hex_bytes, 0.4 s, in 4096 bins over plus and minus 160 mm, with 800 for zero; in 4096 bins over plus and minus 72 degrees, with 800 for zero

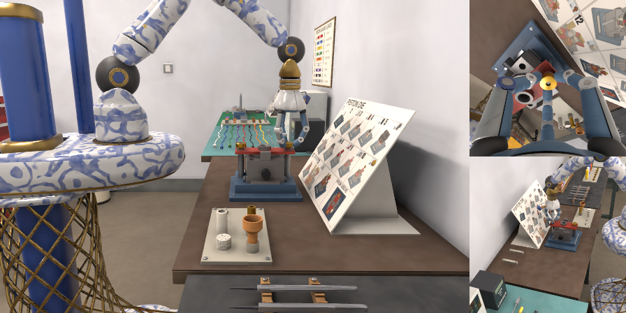R 153 190 954, 0 100 1, 30 1 -95, 24, tips 0 -19 146, 17 10 146, -19 11 147. Base. Camera 337, 0 24 97, 100 1 0

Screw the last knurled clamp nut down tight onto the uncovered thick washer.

805811801805803D8AEED800800800800800800800800800800800800
